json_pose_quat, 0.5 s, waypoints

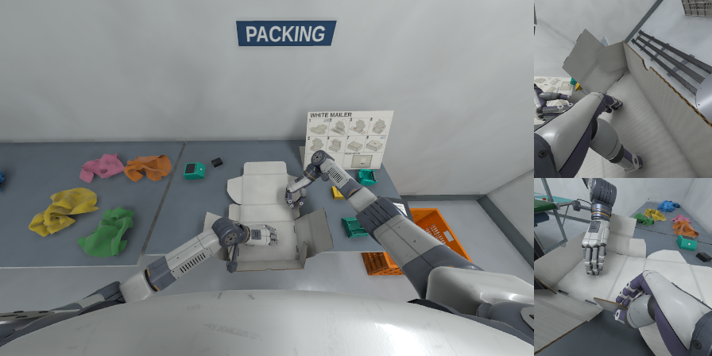R 495 -124 866, -49 -2 -87, -3 100 0, 9, tips 15 33 125, 21 56 126, 4 56 125, -12 54 122, -28 61 110. L 352 24 815, 18 0 -98, -5 100 -1, 96, tips 16 10 122, 21 -106 124, 4 -106 125, -13 -107 122, -28 -105 102. Base. Head 0 53. Camera 122 0 1557, 60 0 -80, 0 -100 0
{"right": {"position": [0.495, -0.124, 0.866], "rotation": [0.255, 0.014, -0.967, 0.005], "gripper": 0.009, "thumb": [0.015, 0.033, 0.125], "index": [0.021, 0.056, 0.126], "middle": [0.004, 0.056, 0.125], "ring": [-0.012, 0.054, 0.122], "little": [-0.028, 0.061, 0.110]}, "left": {"position": [0.352, 0.024, 0.815], "rotation": [0.089, -0.028, 0.996, -0.005], "gripper": 0.096, "thumb": [0.016, 0.010, 0.122], "index": [0.021, -0.106, 0.124], "middle": [0.004, -0.106, 0.125], "ring": [-0.013, -0.107, 0.122], "little": [-0.028, -0.105, 0.102]}, "base": [0.000, 0.000, 0.000], "head": [-0.002, 0.924]}

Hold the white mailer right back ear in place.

{"right": {"position": [0.496, -0.121, 0.865], "rotation": [0.253, 0.014, -0.967, 0.005], "gripper": 0.000, "thumb": [0.018, 0.060, 0.114], "index": [0.020, 0.041, 0.120], "middle": [0.004, 0.048, 0.122], "ring": [-0.012, 0.047, 0.120], "little": [-0.028, 0.051, 0.110]}, "left": {"position": [0.350, 0.024, 0.808], "rotation": [0.086, -0.029, 0.996, -0.008], "thumb": [0.018, 0.008, 0.123], "middle": [0.005, -0.105, 0.125]}, "head": [-0.005, 0.924]}
